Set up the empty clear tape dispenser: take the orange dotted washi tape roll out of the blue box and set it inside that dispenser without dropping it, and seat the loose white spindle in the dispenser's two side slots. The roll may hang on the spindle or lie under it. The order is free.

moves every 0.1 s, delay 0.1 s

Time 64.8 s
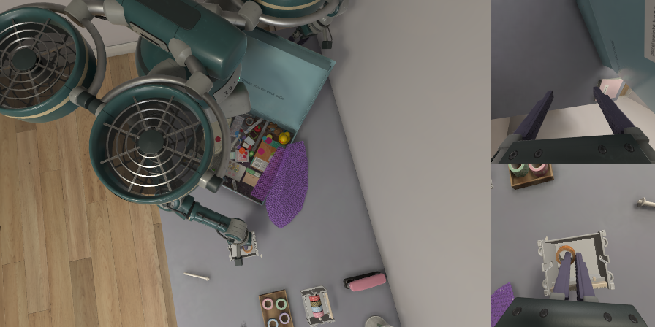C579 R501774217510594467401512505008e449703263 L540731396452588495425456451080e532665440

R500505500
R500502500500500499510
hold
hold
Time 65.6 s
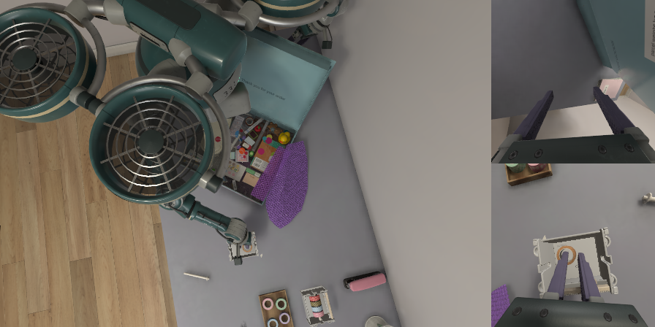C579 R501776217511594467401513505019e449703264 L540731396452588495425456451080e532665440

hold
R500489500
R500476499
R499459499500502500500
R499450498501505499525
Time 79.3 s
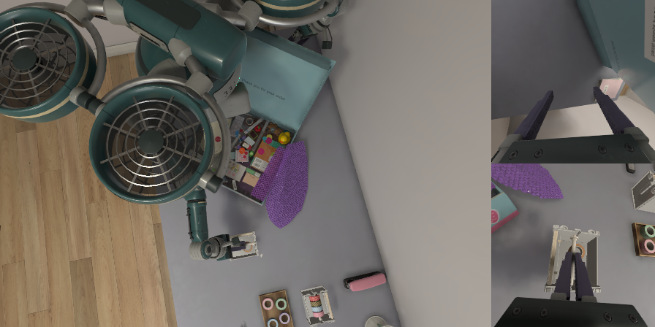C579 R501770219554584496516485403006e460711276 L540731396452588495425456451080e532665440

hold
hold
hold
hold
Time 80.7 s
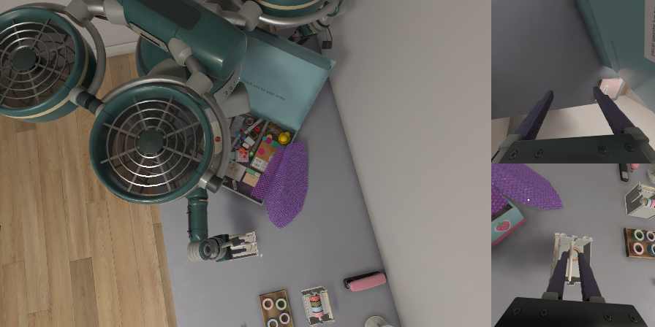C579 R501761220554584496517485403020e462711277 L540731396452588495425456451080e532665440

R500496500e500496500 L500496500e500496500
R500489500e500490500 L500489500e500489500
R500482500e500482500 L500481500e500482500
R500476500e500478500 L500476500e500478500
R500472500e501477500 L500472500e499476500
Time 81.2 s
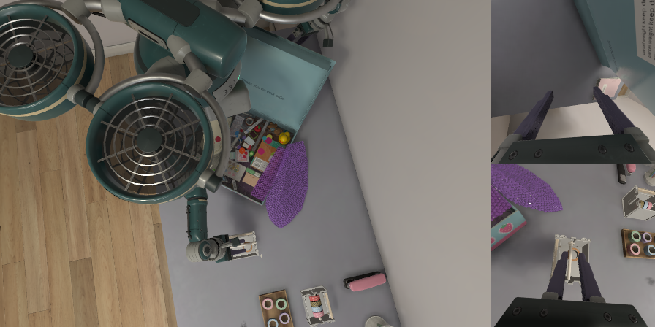C579 R501755220554584496517485403020e462705277 L540725396452588495425456451080e532659440

R500473500e500477500 L500474500e500476500
R500477500e500477500 L500477500e500477500
R500477500e500477500 L500477500e500477500
R500478500e500478500 L500478500e500478500
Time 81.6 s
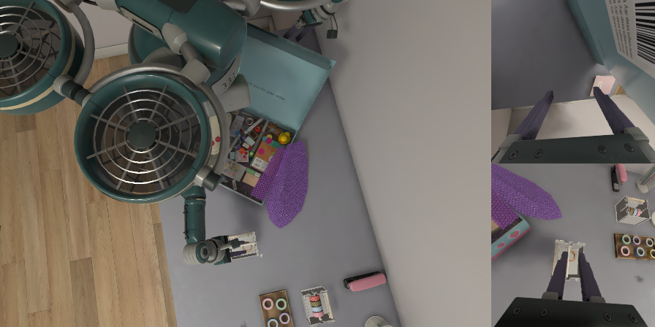C579 R501745220554584496517485403020e462696277 L540715396452588495425456451080e532650440

R500478500e500478500 L500479500e500478500
R500479500e500478500 L500479500e500478500
R500479500e500478500 L500478500e500478500
R500479500e500478500 L500478500e500479500
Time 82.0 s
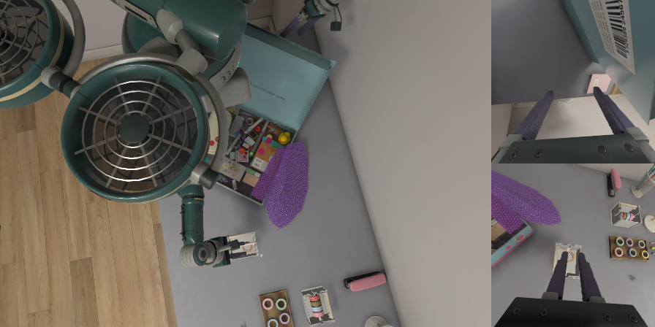C579 R501736220554584496517485403020e462687277 L540707396452588494425456451080e532641440

R500482500e499478500 L500482500e501480499
R500488500e499482500 L501489499e501484499
L500496500
hold
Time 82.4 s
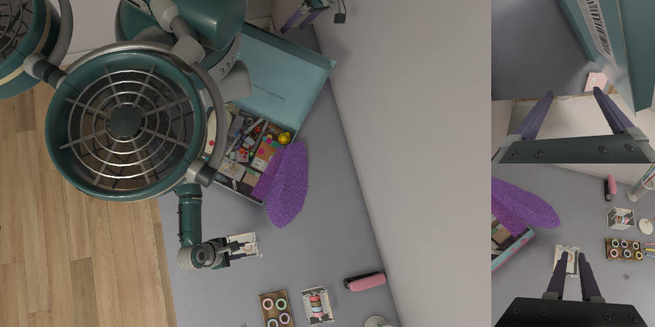C579 R501730220554584496517485403020e462680277 L540701396452588494425456451080e533635439

hold
hold
hold
R500500500
Re491503499
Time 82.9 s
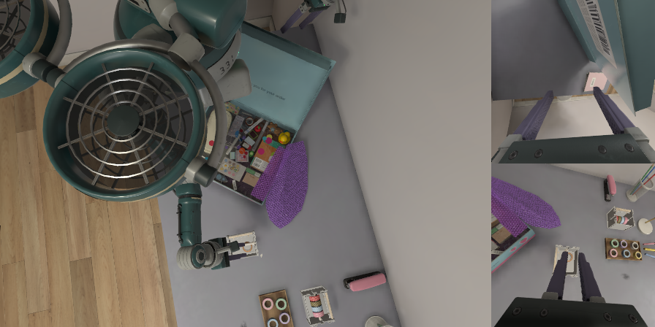C579 R501730220554584496517485403020e462681277 L540701396452588494425456451080e532635440

Re481505497
Re475505495
Re474503494
Re474501493
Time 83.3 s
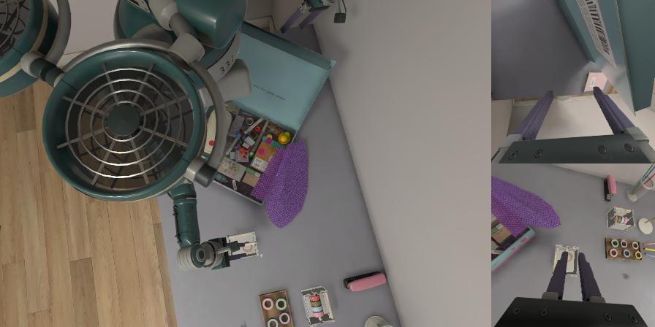C579 R501730220553584496517485403020e454682276 L540700396452588494425456451080e532635440

Re473499492
Re474497490
R500499500500500499504e475494490
R496501505500501499500e474498496
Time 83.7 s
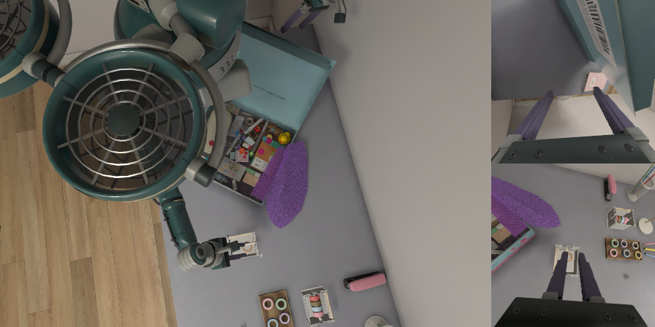C579 R501730220553584496517485403020e444681272 L540701396452588494425456451080e532635440

R490504513500503499500e474505508
R482508525501506499500 L500500500
R475510534502508498500
R469513540503509498500
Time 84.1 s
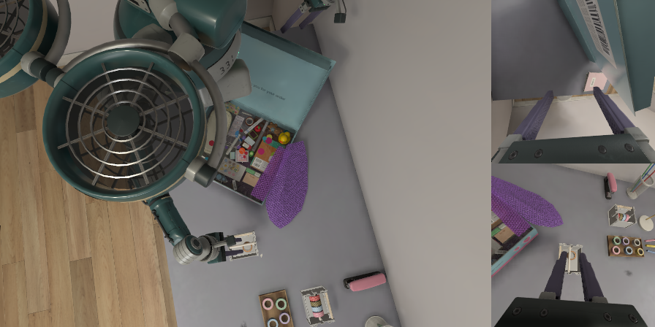C579 R496732226554584493511485402024e432685279 L540700396452588495425456451080e533635440

R467514544503510498500
R467514544503511498500
R465515545503511499500
R465515544503511499500
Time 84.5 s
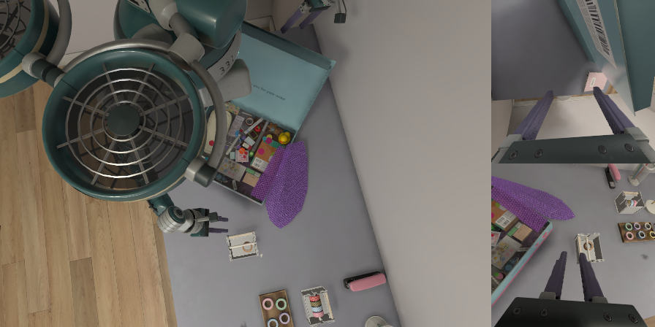C579 R483737243555583489497489401024e419689300 L540700396452588495425456451080e533635439

R466514545503511499500
R467514545503511498500
R466514545502511499500
R466514545502511499500
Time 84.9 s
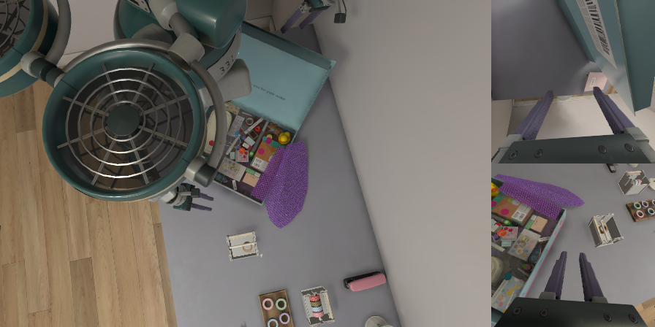C579 R469743261555582483481493402024e412685324 L540700396452588495425456451080e533635439

R466514545503511499500
R467514544503510498500e485468538
R467515544503510498500e480465529
R468513542503510499500e479465520
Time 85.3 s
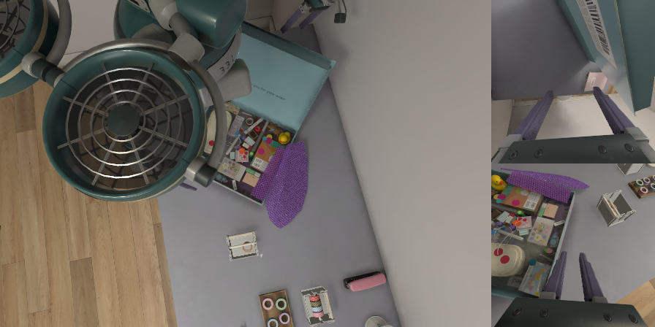C579 R456748279553582478467496406024e407673340 L540700396452588495425456451080e533635440

R471512538502509499500
R478509529502507499500
R485507520501505499500
R492503510
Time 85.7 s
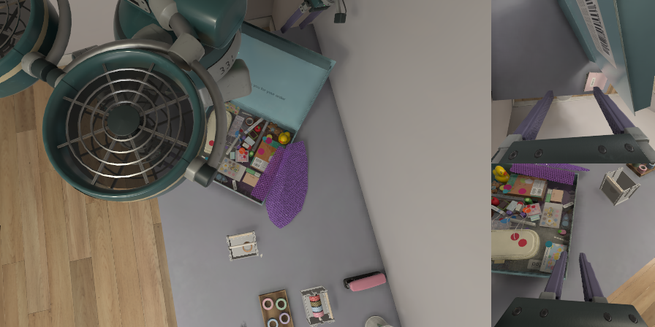C579 R445753292552582474456499410024e403664345 L540700396452588495425456451080e532635440

hold
hold
hold
R503510500501500500500
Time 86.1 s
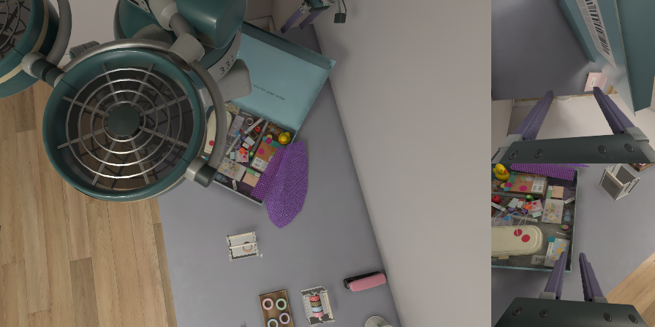C579 R444753294552581473455499411024e403663346 L540700396452588495425456451080e532635440

R505520499
R506526499501501501500
R504525499
R502523500
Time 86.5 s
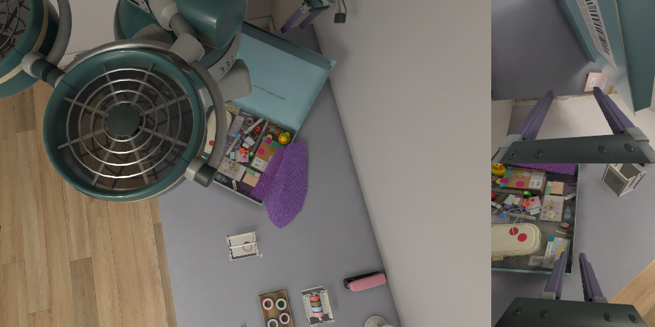C579 R445761293551582474454500411024e406669343 L540700396452588495425456451080e532635440

R500519500
R499512501
hold
R499501500
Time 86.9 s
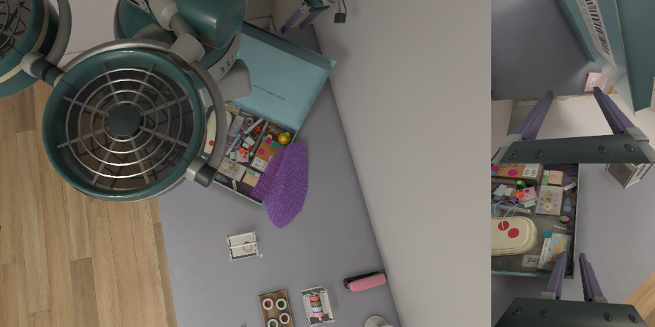C579 R446767294551582474454500411024e407673340 L540700396452588495425456451080e532635440

hold
R500500500500500500496
hold
R500500500
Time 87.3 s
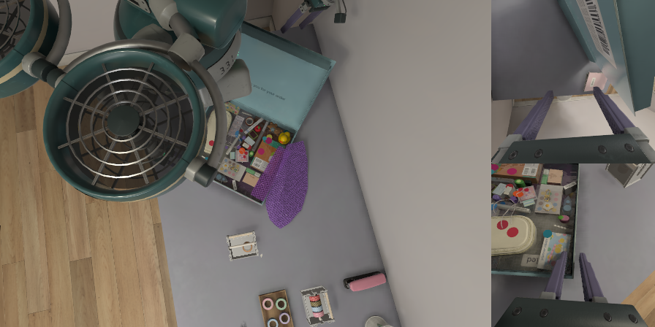C579 R446767294551582474454500411023e407673340 L540700396452588495425456451080e532635440

hold
R500500500500500500496
hold
R500500500500500500496
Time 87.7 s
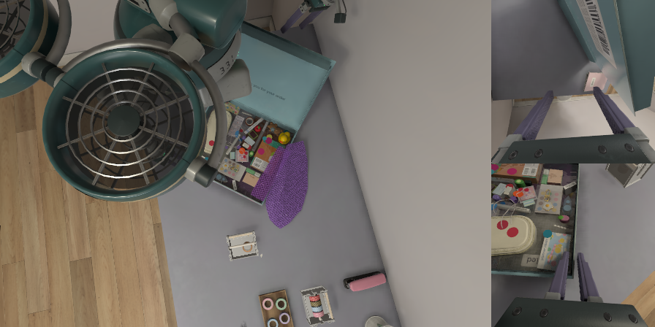C579 R446767294551582474454500411016e407673340 L540700396452588495425456451080e532635440

hold
R500500500500500500497
hold
R500500500500500500497
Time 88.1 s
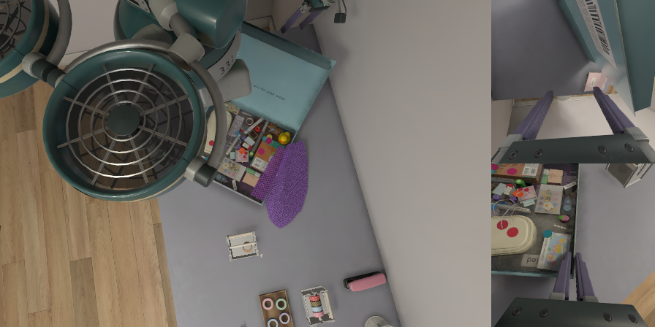C579 R446767294551582474454500411008e407673340 L540700396452588495425456451080e532635440

hold
R501500501501500500497
hold
hold
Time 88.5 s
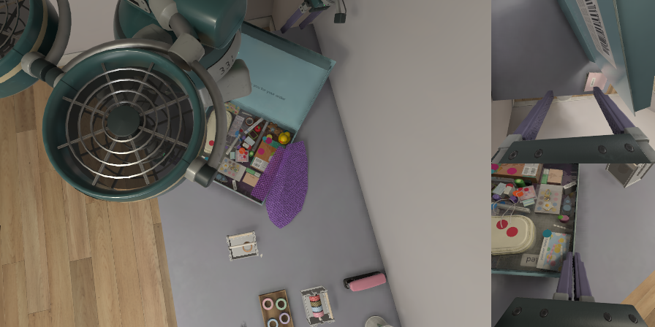C579 R445767293551582474455500411002e407673340 L540700396452588494425456451080e532635440

R501500501500500500506
hold
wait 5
R501499499
R501499496
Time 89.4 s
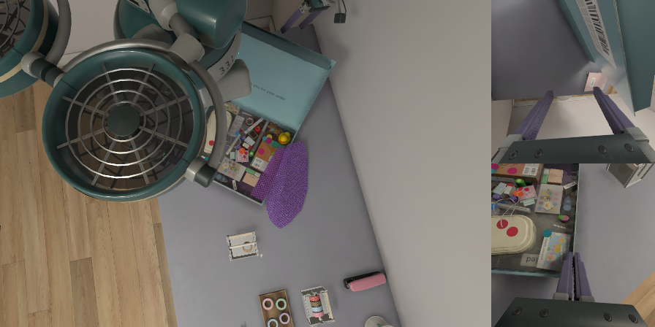C579 R445767293551582474455500411003e407673340 L540700396452588494425456451080e532635440

R500499493500500499500
R500499489499499499500
R499499487499498500500
R499499485499497500500
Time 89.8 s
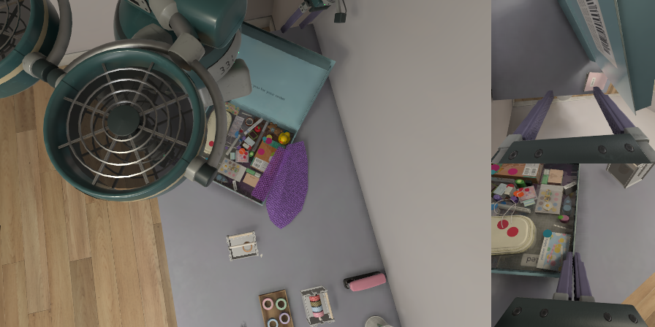C579 R446767292552582476456501410003e406674338 L540700397452588495425456451080e532635440

R499499484499497500500
R498499483499497500500
R499499483499497500500
R499499482499497500500
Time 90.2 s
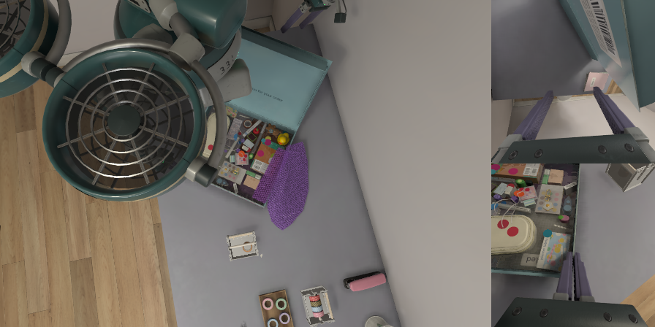C579 R446767286553582478460501408003e404675333 L540700397452588495425456451080e532635440

R499499482500497500500
R499499482500496500500
R499499482499496500500
R499499482499496500500
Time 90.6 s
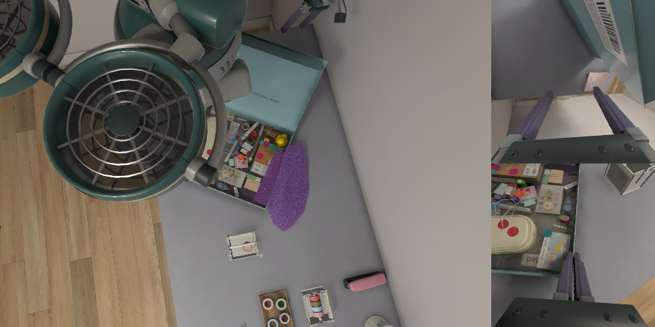C579 R446767281554582481465501406003e403677327 L540700396452588495425456451080e532635440

R500499482499496500500
R501499481499496500500
R501499482499497500500
R500499483499497500500
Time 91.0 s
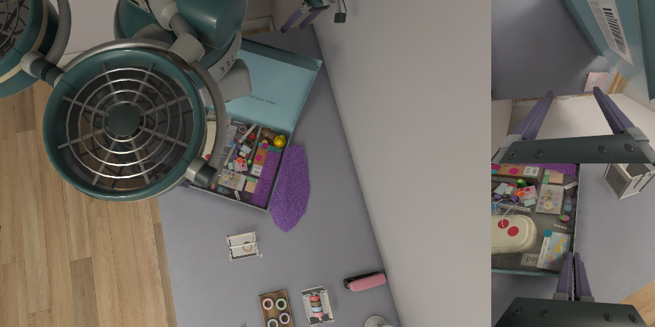C579 R446767275555582484470501404003e402679321 L540700396452588495425456451080e532635440

R501499484500497500500
R501499485500497500500
R501499487499497500500
R500499488499497500500
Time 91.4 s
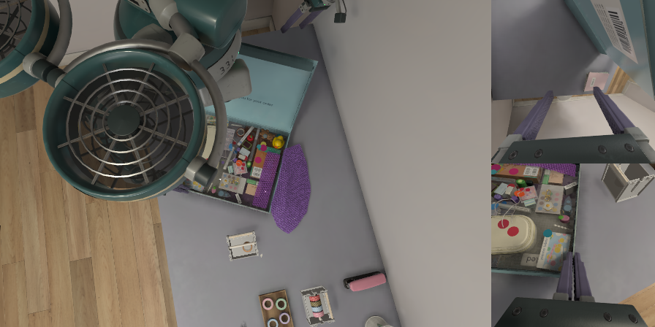C579 R447767270556582486475501403003e403680316 L540700396452588495425456451080e532635440

R500499489
R500499490500498500500
R500499493
hold
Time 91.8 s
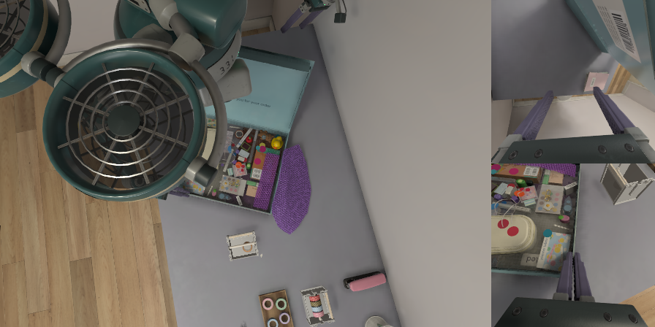C579 R447767267556582488477501403003e403680313 L540700397452588495425456451080e532635440

hold
hold
R500500499
hold
hold
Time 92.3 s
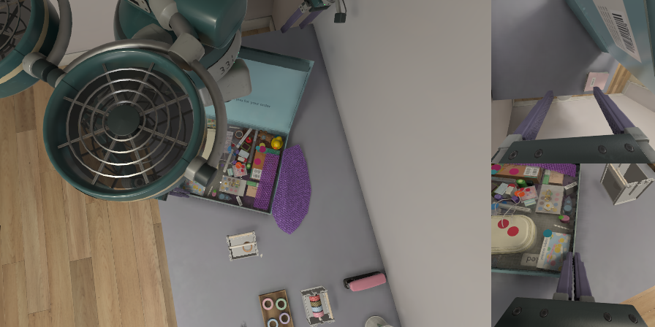C579 R448767267556582487477501403003e403681314 L540700396452588495425456451080e532635440

hold
R500500500
hold
hold
hold
R500500500500500500517
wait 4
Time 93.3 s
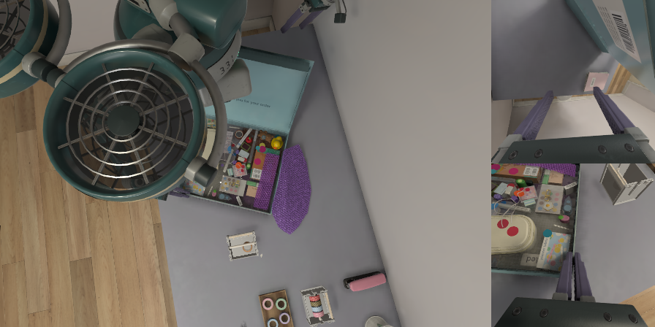C579 R448767267556582487477500403013e403680314 L540700396452588495425456451080e532635440

hold
R500498499
R500490498
R499481498500500500530
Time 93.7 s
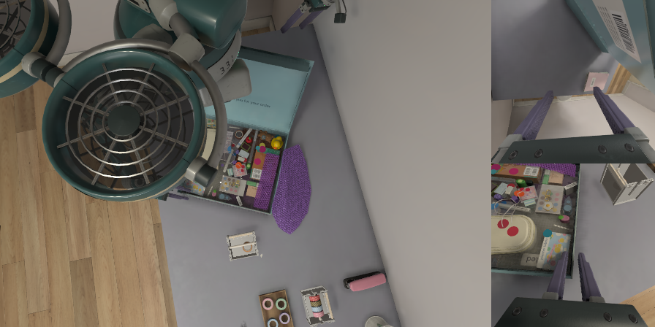C579 R448767266556582487477500403020e402680314 L540700396452588495425456451080e532635440

R496471499
R493465501
R489464503
R487468503e487482513
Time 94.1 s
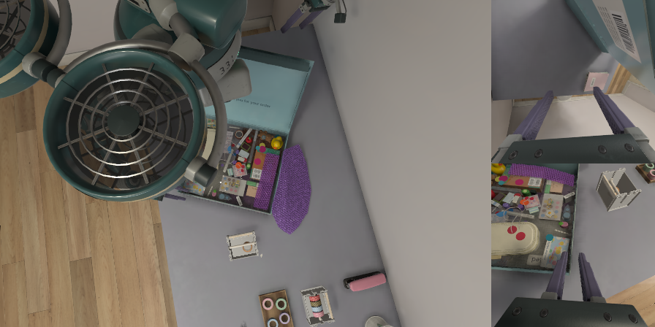C579 R446755266556582487477500403030e395672317 L540700396452588494425456451080e532635440

R488476503e494489513
R492484502e498494511
R496492501
hold
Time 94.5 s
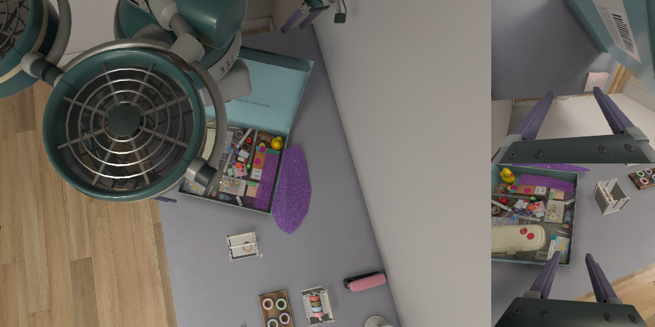C579 R441746267556582487477500403050e394669321 L540700396452588495425456451080e532635440

hold
hold
hold
hold
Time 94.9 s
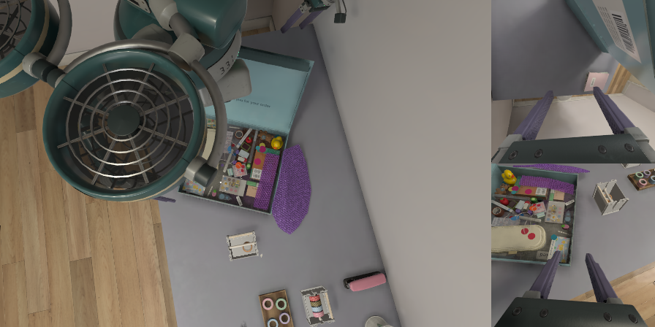C579 R441746267556582487477500403050e394669321 L540700396452588495425456451080e532635440

hold
hold
hold
hold
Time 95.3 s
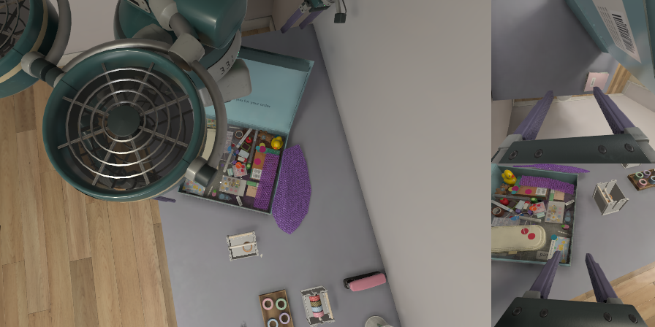C579 R441746267556582487477500403050e394669321 L540700396452588495425456451080e532635440

done
